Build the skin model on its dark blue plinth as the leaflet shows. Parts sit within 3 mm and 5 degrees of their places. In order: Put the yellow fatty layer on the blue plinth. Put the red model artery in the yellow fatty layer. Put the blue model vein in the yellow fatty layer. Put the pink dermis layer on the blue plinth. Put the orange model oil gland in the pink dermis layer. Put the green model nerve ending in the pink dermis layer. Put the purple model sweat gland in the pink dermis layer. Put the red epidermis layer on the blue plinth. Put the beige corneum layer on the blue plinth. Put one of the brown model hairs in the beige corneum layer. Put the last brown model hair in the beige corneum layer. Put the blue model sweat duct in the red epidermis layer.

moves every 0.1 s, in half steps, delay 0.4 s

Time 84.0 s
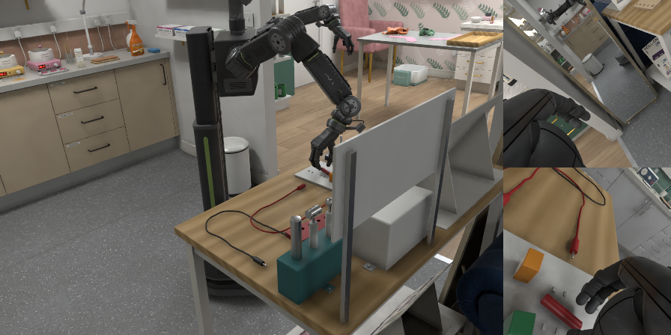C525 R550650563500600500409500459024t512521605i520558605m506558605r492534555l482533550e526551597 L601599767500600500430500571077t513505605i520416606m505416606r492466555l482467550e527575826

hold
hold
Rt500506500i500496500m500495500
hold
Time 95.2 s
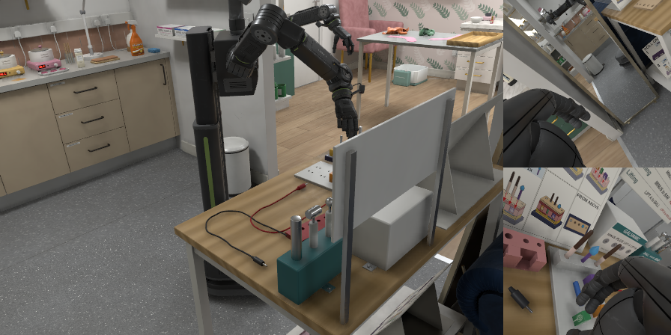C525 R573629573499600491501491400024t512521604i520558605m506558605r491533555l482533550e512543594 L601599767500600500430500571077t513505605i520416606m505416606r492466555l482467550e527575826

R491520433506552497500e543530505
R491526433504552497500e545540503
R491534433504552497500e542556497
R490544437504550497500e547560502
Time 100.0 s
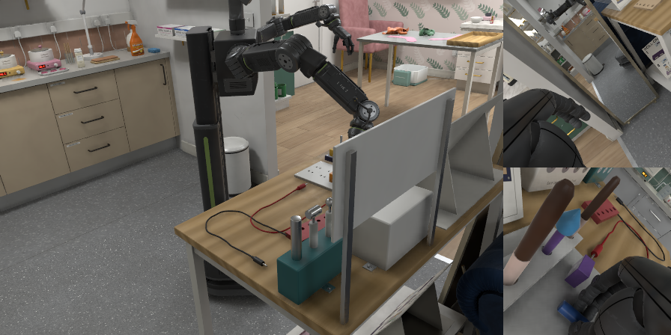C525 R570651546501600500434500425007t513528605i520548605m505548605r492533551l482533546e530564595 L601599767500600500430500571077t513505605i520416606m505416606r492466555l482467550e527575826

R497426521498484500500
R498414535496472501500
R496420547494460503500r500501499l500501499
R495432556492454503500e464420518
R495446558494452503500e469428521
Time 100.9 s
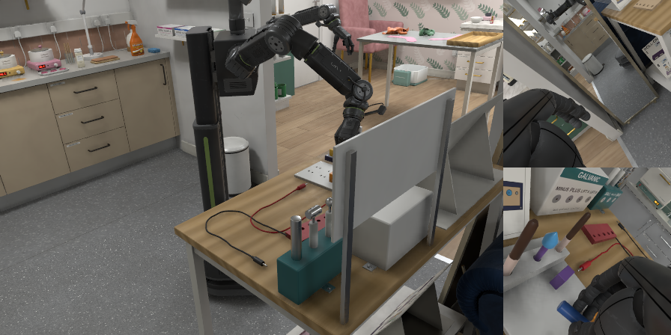C525 R569634555500600496458496409007t513528605i520548605m505548605r492535548l482535543e522547597 L601599767500600500430500571077t513505605i520416606m505416606r492466555l482467550e527575826

R496476559494450503500e454480491
R496478559494450501500e454486489
R497482559494450499500
R495484558494450499500
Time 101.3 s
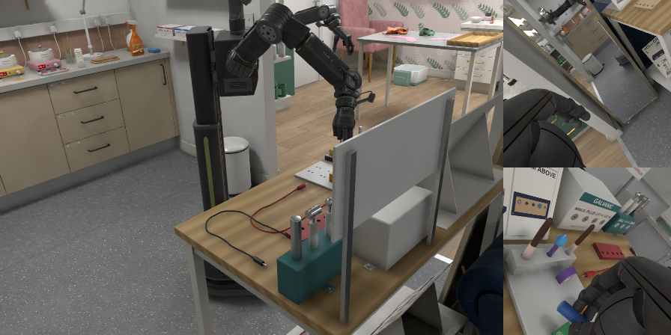C525 R569630563500600493480493402007t513528605i520548605m505548605r492536547l482535543e514540597 L601599767500600500430500571077t513505605i520416606m505416606r492466555l482467550e527575826

R495486558493450497500
R495488558493450497500
R495490558493450497500
R495496558495452497500e474486504
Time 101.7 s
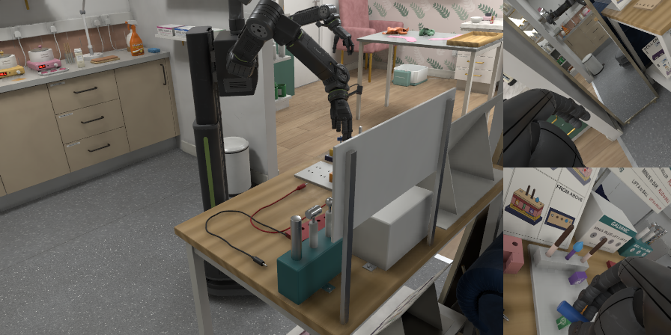C525 R569627573503599489510489401007t513528605i520548605m505548605r492536547l482535543e507537596 L601599767500600500430500571077t513505605i520416606m505416606r492466555l482467550e527575826

R493500558495452497500
R493510556495452497500
R493520558493450497500
R495538554493452497500
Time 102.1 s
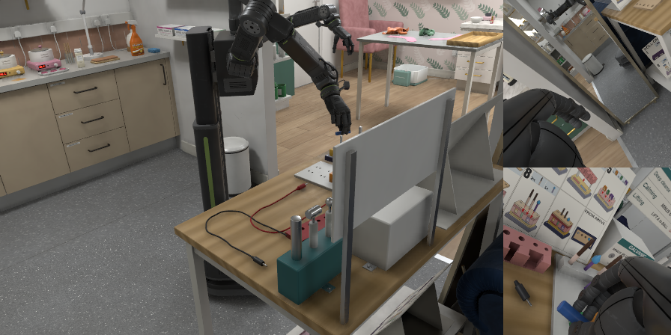C525 R568625582508599486536485408007t513528605i520548605m505548605r492536547l482535543e502534597 L601599767500600500430500571077t513505605i520416606m505416606r492466555l482467550e527575826

R496558549495456497500e509548466
R496572539498466498500e518562461
R496574525500478498500e522566464
R496560513
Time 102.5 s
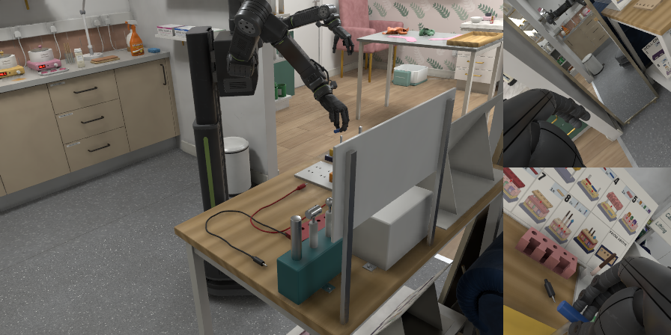C525 R568628589512598485556481419007t513528605i520548605m505548605r492536547l482535543e499536595 L601599767500600500430500571077t513505605i520416606m505416606r492466555l482467550e527575826

hold
R496516503
hold
hold
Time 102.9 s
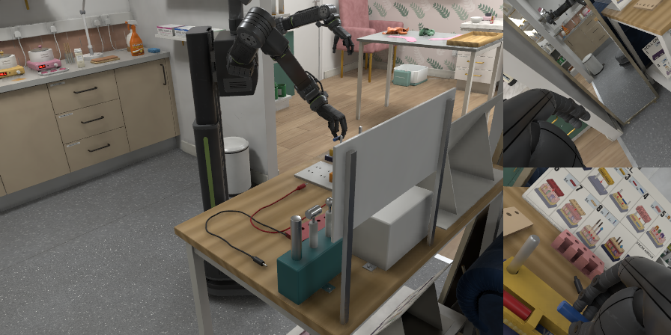C525 R568640594515598486567480429007t513528605i520548605m505548605r492536547l482535543e502545590 L601599767500600500430500571077t513505605i520416606m505416606r492466555l482467550e527575826

hold
hold
R498502498
R500506498500498500500
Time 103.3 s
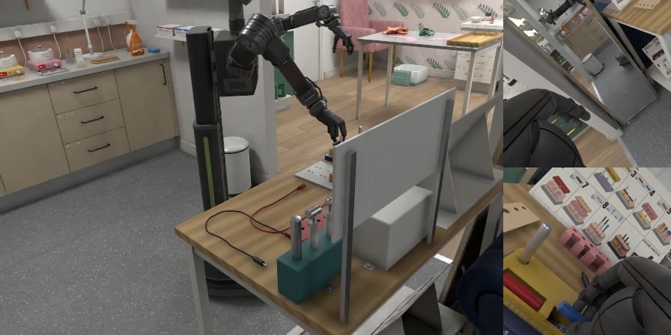C525 R568641595515598487567480429007t513528605i520548605m505548605r492536547l482535543e503547588 L601599767500600500430500571077t513505605i520416606m505416606r492466555l482467550e527575826

R501510496500496498500
R502512498
R500512498
hold
Rt500512496m500495498
R496502501
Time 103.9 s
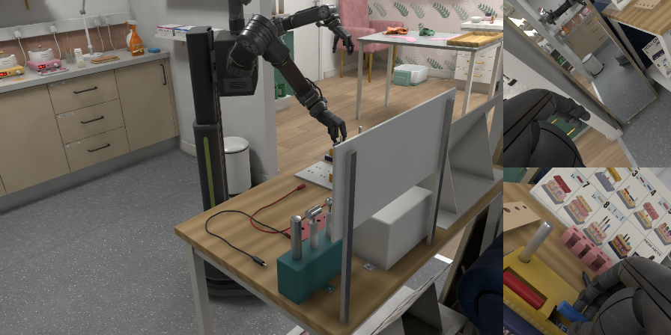C525 R568642594516598487568479430007t513528605i520548605m505548605r492536547l482535543e503549588 L601599767500600500430500571077t513505605i520416606m505416606r492466555l482467550e527575826

hold
hold
R498500500
Rt500509497i499495498m499495498
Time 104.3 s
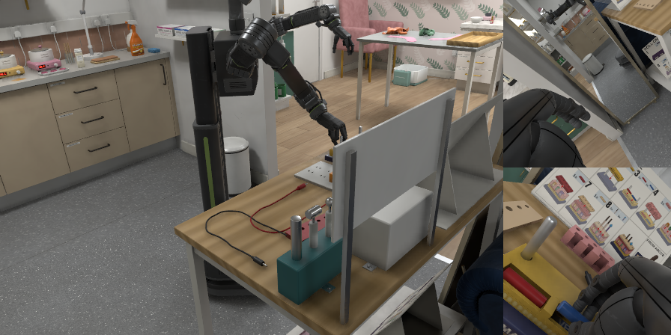C525 R568643594516598487568479430007t512528605i520548605m506548605r492536547l482535543e503550587 L601599767500600500430500571077t513505605i520416606m505416606r492466555l482467550e527575826

Rt500503499i500498499m500498499
Rt500499500i500501500m500501500
Rt500499500i500502500
Rt500499500i500502500m500502500
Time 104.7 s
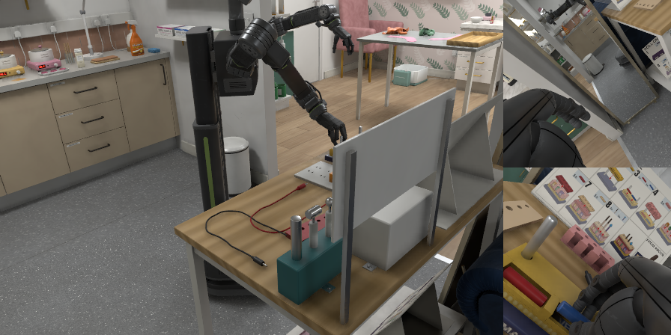C525 R568644594516598487568479430007t512529605i520548605m506549605r492536547l482535543e503550587 L601599767500600500430500571077t513505605i520416606m505416606r492466555l482467550e527575826

Rt500498500i500503500m500503500
Rt500496500i500505500m500506500r500500501l500500501
Rt501497500m500506500l500500502
Rm500504500r500498505l500499502
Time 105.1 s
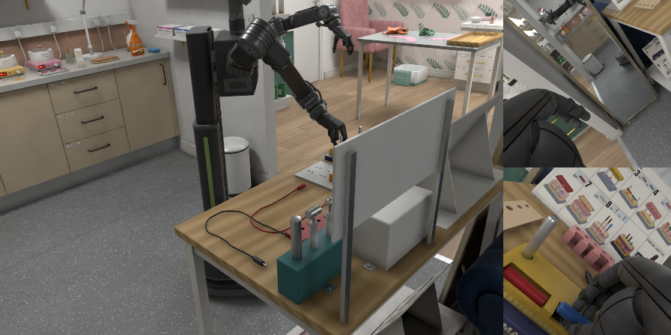C525 R568644594516598487568479430011t512526605i520550605m506550605r492536547l482535543e503550587 L601599767500600500430500571077t513505605i520416606m505416606r492466555l482467550e527575826

Rm500501500r500499503l501498505
Rl500499503
Rr500500502l500500503
Rm499500500l500500501
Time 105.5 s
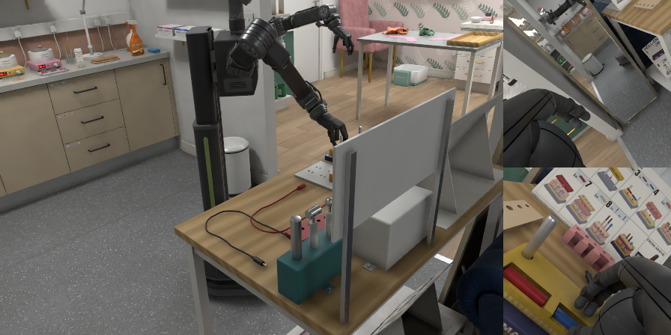C525 R568644594516598487568479430019t512523605i520555605m506556605r492535549l481535544e503550587 L601599767500600500430500571077t513505605i520416606m505416606r492466555l482467550e527575826

Rl500500501
Rr500500502l501500501
hold
Rr500500502l501500501
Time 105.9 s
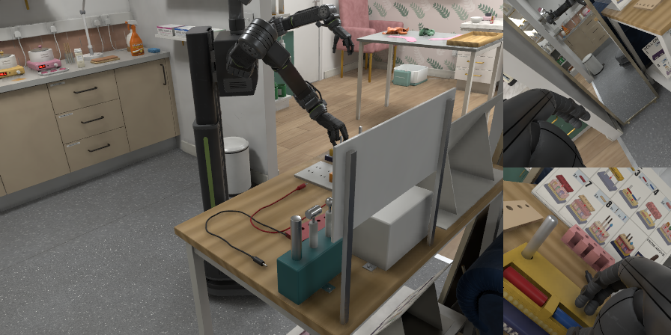C525 R568644594516598487568479430019t513523605i520555605m505555605r492534553l482533548e503550587 L601599767500600500430500571077t513505605i520416606m505416606r492466555l482467550e527575826

R498496500t500498500i500502500m500502500
R498470500t500493500i500508500m500508500
R501442496t500487500i500513500m500513500e488442528
R524432476503500504500t500483500i500517500m500516500r500500501l500500501
R550442449505500507500t500481500i500518500m500518500
R577466427508500511500t500481499i500518500m500518500
R591488414508500511500t500485499m500515500e559488527
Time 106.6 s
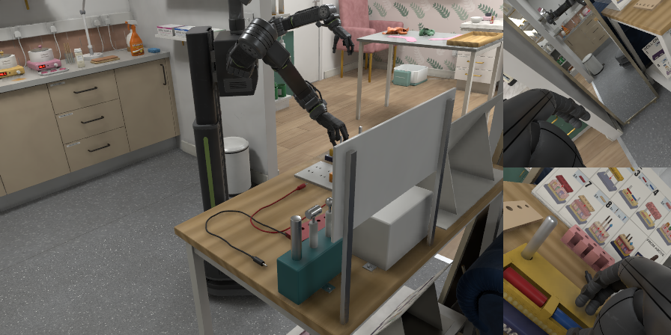C525 R568642594516598487568479430027t513520605i520559605m505560605r492534555l482533549e502547588 L601599767500600500430500571077t513505605i520416606m505416606r492466555l482467550e527575826

R596502407508500511500e580502530
R598508407508500511500i500503500e589516526
R598510407510500509500i500502500m500501500e586536516
R598512407510500509500e582554509
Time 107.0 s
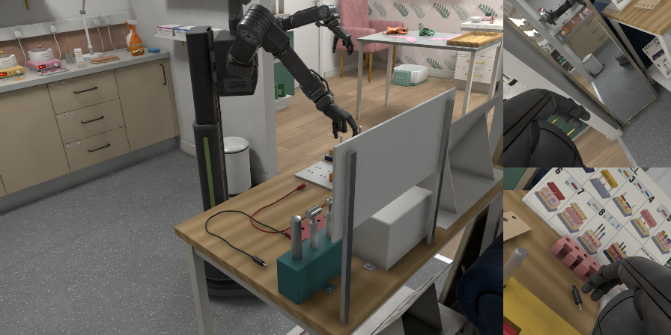C525 R576634587512599490569484430071t512498605i520582606m505581605r492534556l482533550e505540593 L601599767500600500430500571077t513505605i520416606m505416606r492466555l482467550e527575826

R595514410509500507500e578568504
R591516414507500507500e568586495
R576522429505500505500e555590491
R556530444505500503500
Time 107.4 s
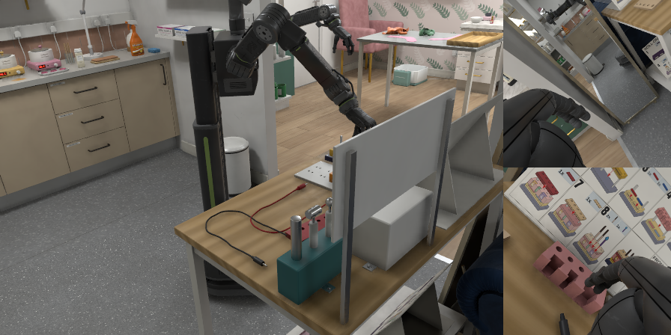C525 R591636572505600495570493429081t512491604i520587605m505587605r492534556l482533550e518543597 L601599767500600500430500571077t513505605i520416606m505416606r492466555l482467550e527575826

R531528465
hold
hold
R498502498
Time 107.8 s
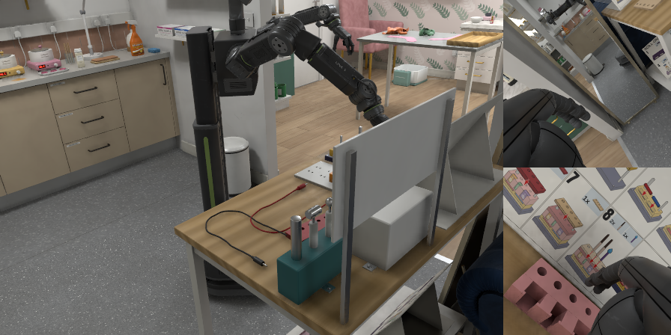C525 R605639560500600499570499429081t512491604i520587605m505587605r492534556l482533550e527556596 L601599767500600500430500571077t513505605i520416606m505416606r492466555l482467550e527575826

hold
hold
hold
hold
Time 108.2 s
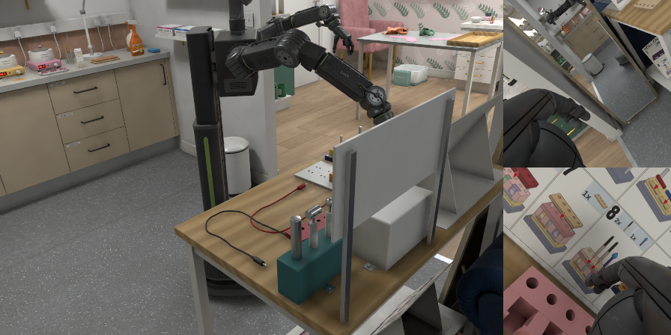C525 R608642556500600500570500429081t512491604i520587605m505587605r492534556l482533550e529560595 L601599767500600500430500571077t513505605i520416606m505416606r492466555l482467550e527575826

hold
R496498501
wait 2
R496512503t500507501i500496500m500495500
R496526503500502500500t500513501i500490500m500490500
R496536503t500513500i500489500m500488500
R496540503t500510500i500489500m500488500
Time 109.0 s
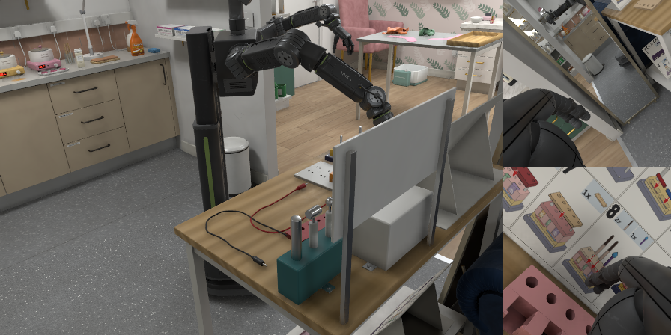C525 R608642556500600500570500428081t512491604i520587605m505587605r492534556l482533550e529561595 L601599767500600500430500571077t513505605i520416606m505416606r492466555l482467550e527575826

R496536503t500509500i500489500m500488500
R496530503t500512500i500489500m500488500
R498518502t500502500i500501500m501500500
Rt501514499i500497500m500496499r500500499l500500499
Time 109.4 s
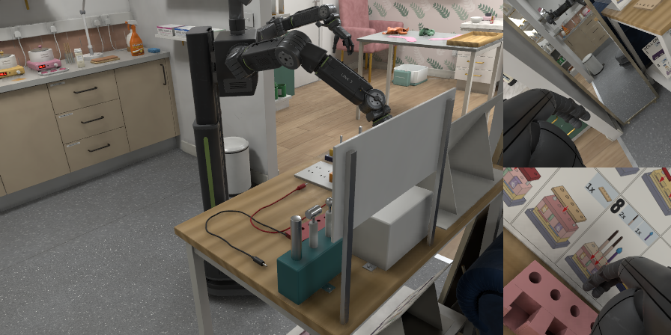C525 R607647556500600500569500428058t513505605i520575605m505575605r492534556l482533550e531563596 L601599767500600500430500571077t513505605i520416606m505416606r492466555l482467550e527575826

Rt502525496i499491499m500491498r500500497l500500498
R498502500t503532493i499485499m499485497
Rl501500498
Rt503531493i499484498m500484496r500500498l501500498
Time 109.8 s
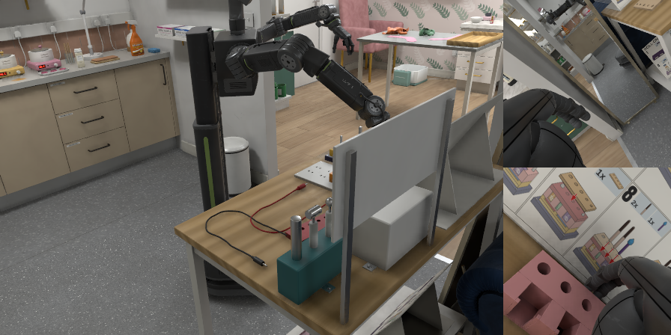C525 R607650557500600500569500428053t512506605i520572606m505572606r492534556l482533550e532565596 L601599767500600500430500571077t513505605i520416606m505416606r492466555l482467550e527575826

Rr500500498
Rr500500498l500500498
R496496501
R493472505m499484497r500500498l500500498
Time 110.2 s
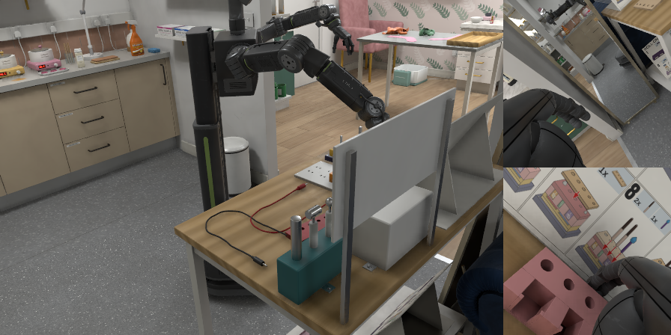C525 R607651557500600500569500428050t513509605i520572605m505572605r492534552l483533547e532565596 L601599767500600500430500571077t513505605i520416606m505416606r492466555l482467550e527575826

R488444514
R473416533
R454406554500500500500r500501498l500501498
R435408575e436398504
R425420587e428404508
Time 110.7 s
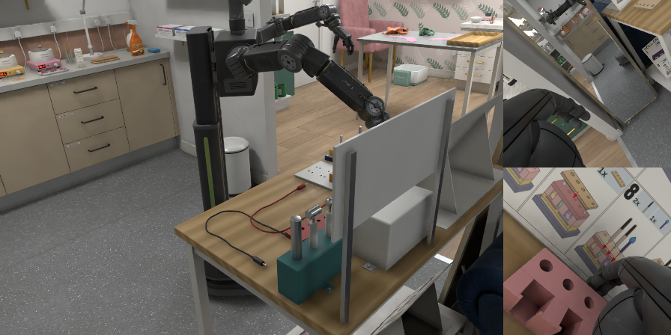C525 R607648557500600500569500428050t513509605i520571605m505571605r492534550l482533545e531563596 L601599767500600500430500571077t513505605i520416606m505416606r492466555l482467550e527575826

R418432596e419422499
R417442601r499501499l500501499e414440494
R415448603
R415452601
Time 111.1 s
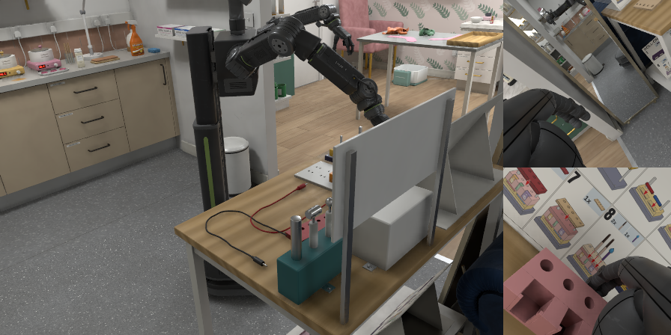C525 R599634566500600500569499428050t513509605i520571605m505571605r492535548l482534543e522547597 L601599767500600500430500571077t513505605i520416606m505416606r492466555l482467550e527575826

R418460596e429468497
R425470587e438482494
R441490570
R456508552502502502500
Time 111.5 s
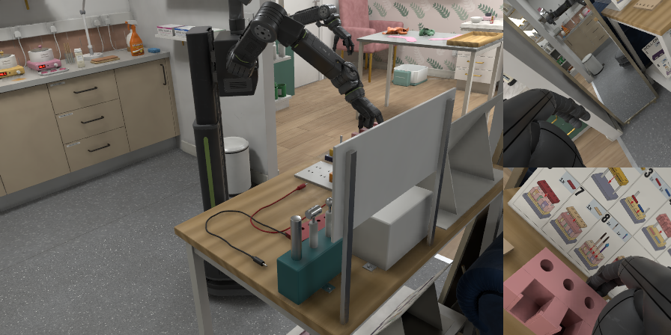C525 R587626582501600499569499428050t513509605i520571605m505571605r491536547l482535543e508538596 L601599767500600500430500571077t513505605i520416606m505416606r492466555l482467550e527575826

R473514531
hold
hold
hold
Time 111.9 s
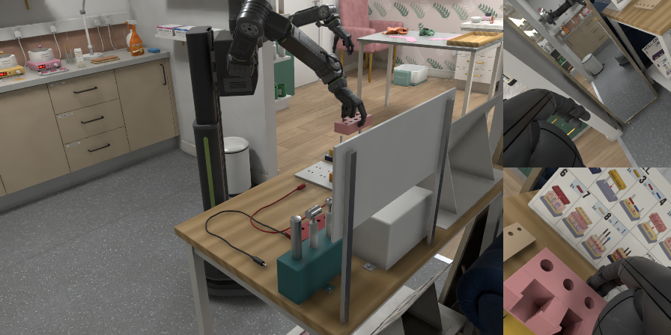C525 R577623594501600500569499428050t513509605i520571605m505571605r491536547l482535543e500536595 L601599767500600500430500571077t513505605i520416606m505416606r492466555l482467550e527575826

hold
hold
hold
R500502500500498500500
R500508500t501532492
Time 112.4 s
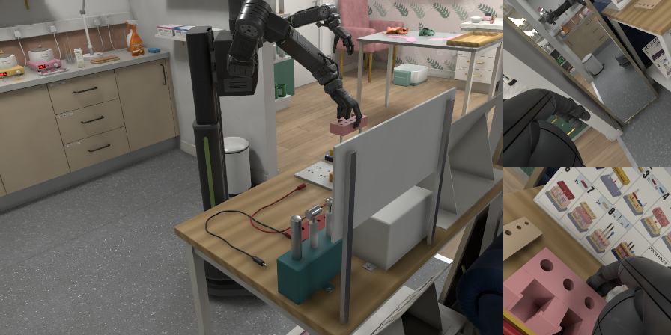C525 R575625595500600500568500427050t513509605i520571605m505571605r491536547l482535543e500536595 L601599767500600500430500571077t513505605i520416606m505416606r492466555l482467550e527575826

R500512500
R498514500502498500500
R498514500
R498514500
R498512500500500500500
hold
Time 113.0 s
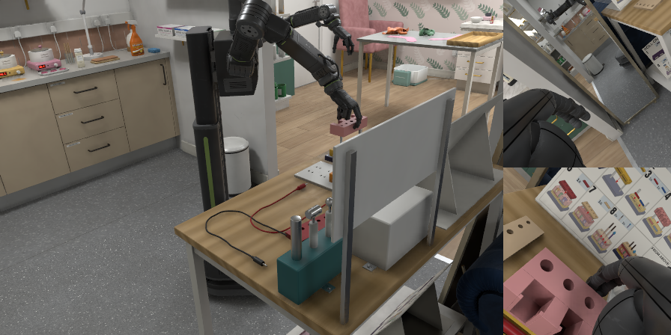C525 R576626595500600500569501428050t512509605i520571605m505571605r491536547l482535543e501537594 L601599767500600500430500571077t513505605i520416606m505416606r492466555l482467550e527575826

hold
R498500500
hold
hold
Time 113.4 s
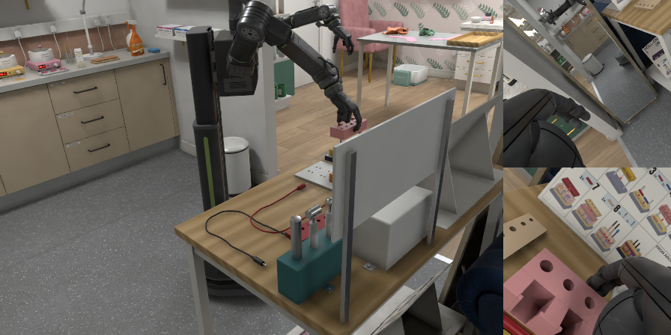C525 R576629595500600501569501428050t512509605i520571605m505571605r491536547l482535543e502539593 L601599767500600500430500571077t513505605i520416606m505416606r492466555l482467550e527575826

R498516500
R498534500
R498548498
R498550498
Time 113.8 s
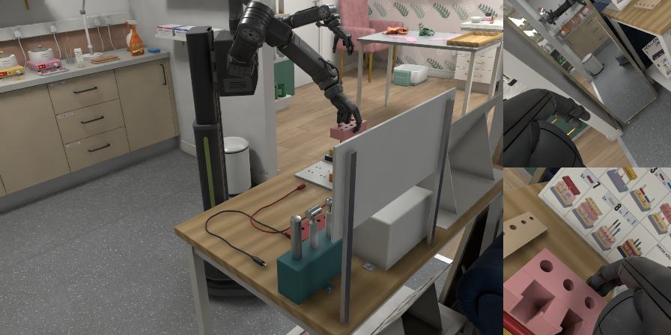C525 R576629595500600501569501428050t512509605i520571605m505571605r491536547l482535543e502539593 L601599767500600500430500571077t513505605i520416606m505416606r492466555l482467550e527575826

R496544499e520530489
R496536501
R498522500
hold
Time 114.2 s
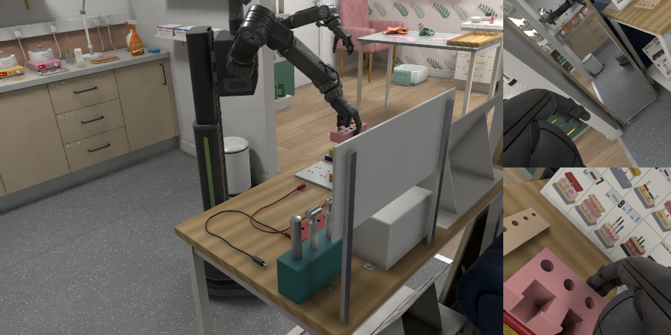C525 R576634595499600501569501428050t512509605i520571605m505571605r491536547l482535543e504544591 L601599767500600500430500571077t513505605i520416606m505416606r492466555l482467550e527575826

hold
hold
hold
R498500500t502524496i499488499m500488498
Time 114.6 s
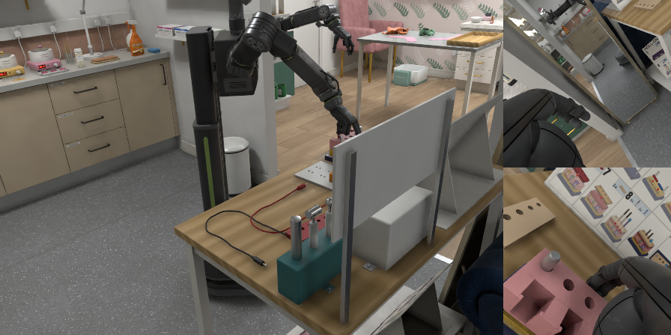C525 R576640595499600501569501428050t512509605i520571605m505571605r491536547l482535543e506546590 L601599767500600500430500571077t513505605i520416606m505416606r492466555l482467550e527575826

Rt500508500i500496500m500496500
Rt500499500i500501500m500501500
Rt500499500i500501500
Rt500499500i500502500m500502500
R496500501t500499500i500502500m500502500
Rt500494499i500506500m500506500r500499501l500499501
Rt500493500i500507500m500507500r500498503
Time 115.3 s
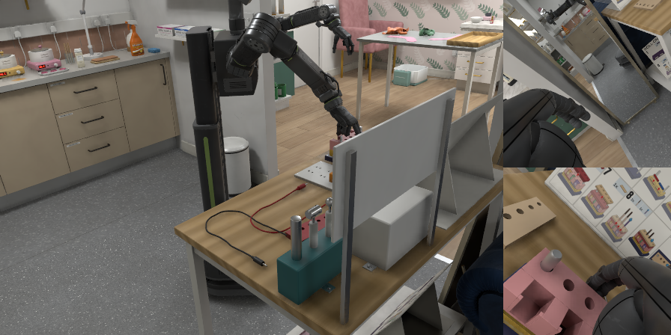C525 R576640595500600501569501428053t512506605i520572605m505572605r491536547l482535543e506547590 L601599767500600500430500571077t513505605i520416606m505416606r492466555l482467550e527575826

Rt500495500i500504500m500504500r500499505l500498504
Rt500499500i500499500m500500499r500499504
R498494500i500498500m500498500l501499505
R498474500r500500502
R498454500l501500503
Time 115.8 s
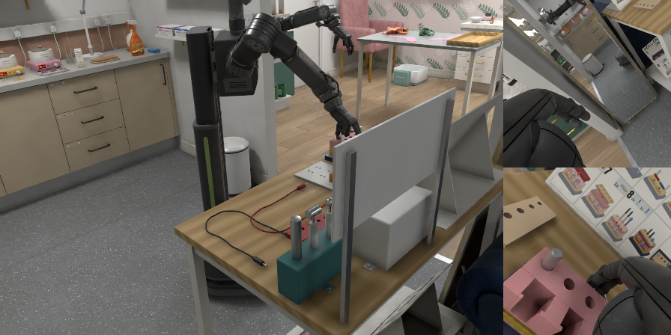C525 R575640595500600501569501428067t512499604i520580605m505579605r491534550l481534544e506547590 L601599767500600500430500571077t513505605i520416606m505416606r492466555l482467550e527575826

R498454500r500500502
Rr500500502
hold
hold
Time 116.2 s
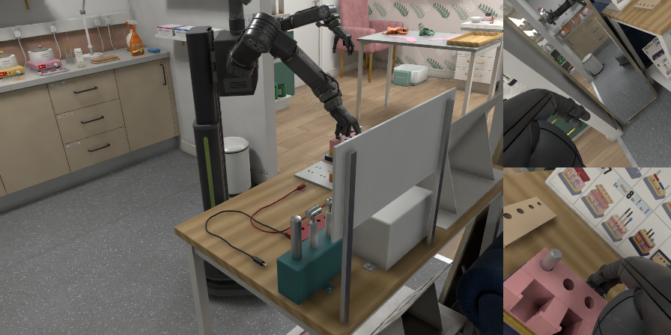C525 R575639595500600501569501428064t512501604i520578605m505578605r491534553l482533549e505545590 L601599767500600500430500571077t513505605i520416606m505416606r492466555l482467550e527575826

Rr500500501
hold
R498498500
Rt500499500i499502500m500495499
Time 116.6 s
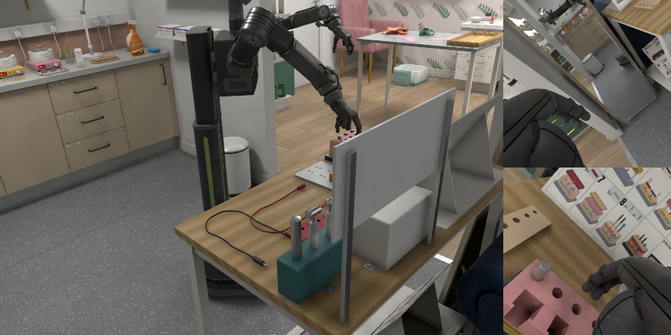C525 R575634595500600501569501428064t512501604i520578605m505577605r491534555l482533550e503542591 L601599767500600500430500571077t513505605i520416606m505416606r492466555l482467550e527575826

Rt500496500i497506500m499481493
Rt500492500i494509499m499463475
Rt500490499i494509498m500465462
hold
Rm500494480
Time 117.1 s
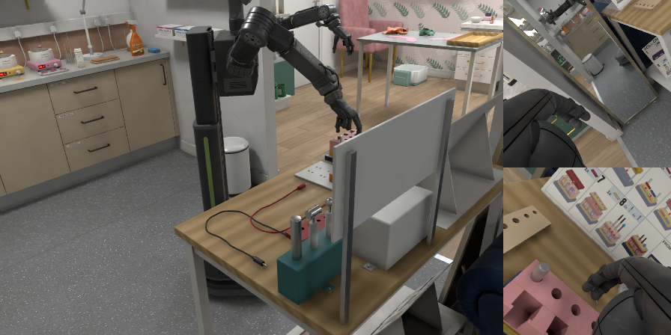C525 R576634595500600501569501428063t512500604i519580605m505571604r491534555l482533550e503542591 L601599767500600500430500571077t513505605i520416606m505416606r492466555l482467550e527575826

Rm501499493
Rm501500496
hold
Rt501502501i500498501m500500499
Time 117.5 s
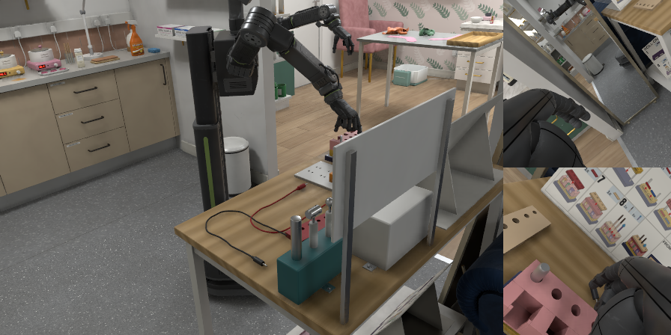C525 R576634595500600501569501428060t512490603i513589604m505537568r491534555l482533550e503542591 L601599767500600500430500571077t513505605i520416606m505416606r492466555l482467550e527575826

R491490483502500498500t501510501i500488502
R479476457503500495500t500512501i499482502e458486501
R465472423507498491500t500511501i500485501e431482499
R452478394510498488500i500489500e421482499
R443490376512496486500t500503499i500490500e427488498
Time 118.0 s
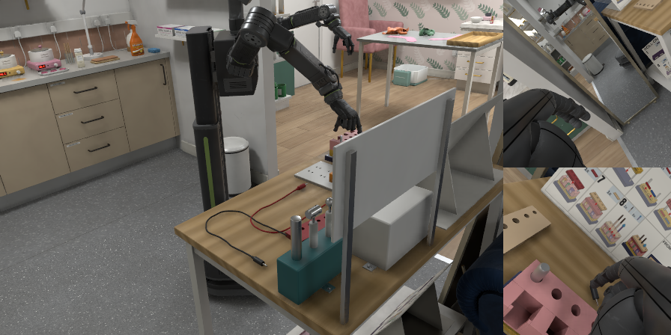C525 R575634595500600501569501428057t513492604i513586605m505537563r491534555l482533550e503542591 L601599767500600500430500571077t513505605i520416606m505416606r492466555l482467550e527575826

R442498366514498486500t500503498i500496500e443488501
R439504362514498486500t500507499i500495500e471486507
R439508362512498486500t500510500e513476518
R442514366512498484500t500501500
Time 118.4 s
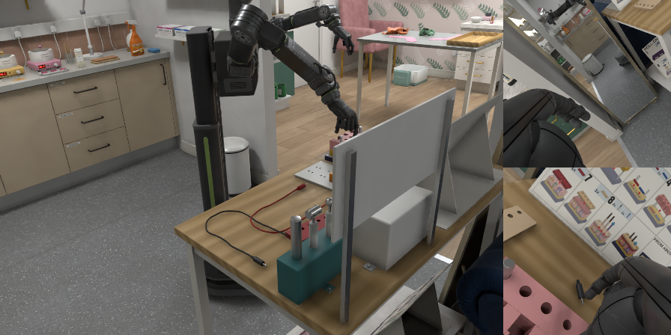C525 R571630584504600505570501429037t513503606i513570606m505537563r491534555l482533550e492540591 L601599767500600500430500571077t513505605i520416606m505416606r492466555l482467550e527575826

R445520371510498484500t500508499i501489498m500500499r500500499l500500499
R454534394508498487500t500501500i500499500m500500499r501500500l500500501
R465548421505498491500t500505500m500501500r500500501
R478546453503498493500m500500501r500500501l500500501
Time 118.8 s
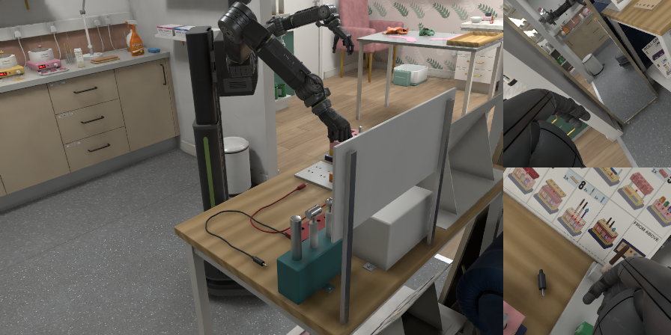C525 R562632563511598514571501430027t513511605i513564606m505537563r491534555l482533550e491536593 L601599767500600500430500571077t513505605i520416606m505416606r492466555l482467550e527575826

R486532476
Ri500501500
hold
hold
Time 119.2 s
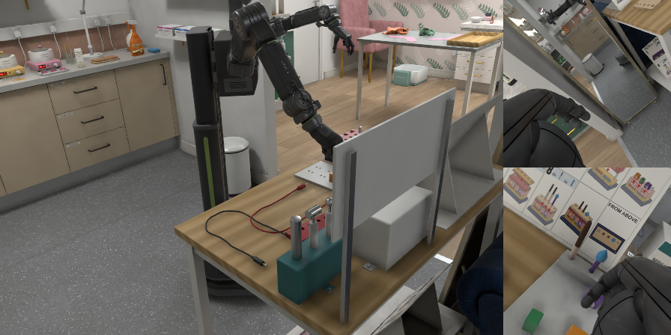C525 R555638546518597519572500431023t513514605i513562606m505537562r492534556l482533551e498541591 L601599767500600500430500571077t513505605i520416606m505416606r492466555l482467550e527575826

hold
hold
hold
R500514502500502500500t500504500i500496500
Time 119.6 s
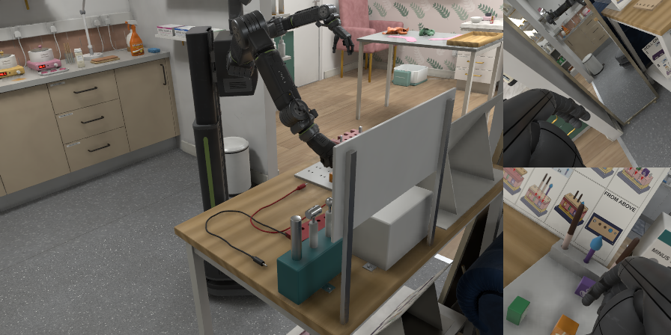C525 R554640545519596519573499431022t513515605i513563606m505537563r492534556l482533551e497544589 L601599767500600500430500571077t513505605i520416606m505416606r492466555l482467550e527575826

R502528502t500505500i500494500
R502536502t500505500
R500534502500502500500t500505500i500494500
R498524500t500504500i500494500
Rt500504500i500494500
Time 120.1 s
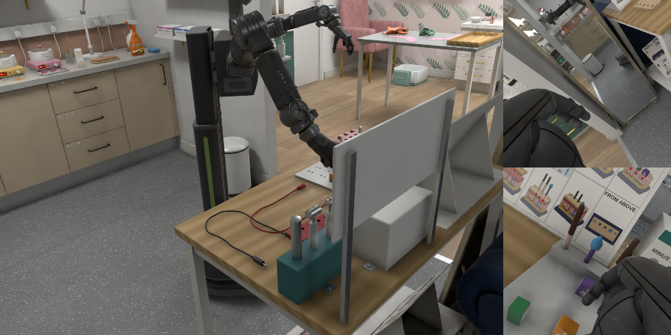C525 R555642545519596519572499431018t513518605i513560606m505537563r492534556l482533551e496545588 L601599767500600500430500571077t513505605i520416606m505416606r492466555l482467550e527575826

Rt499504500i500494500
R498500502t499505500i500494500
Rt500505500i501493500
Rt501502499i501496499
